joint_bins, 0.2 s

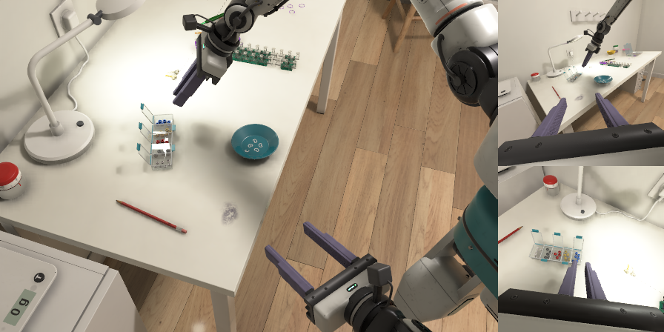R joints 0 113 -49 87 -39 13 -21, 396 -709 816, 53 -21 -82, -37 -93 0, 19. L joints 93 4 -128 104 130 26 142, 367 -236 861, 14 -95 -29, -99 -14 0, 71. Torso joints 293. Camera 609 98 1578, -27 -56 -78, -90 44 0

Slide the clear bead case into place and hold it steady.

105 116 153 112 121 131 133 38 128 128 128 128 128 128 128 142 128
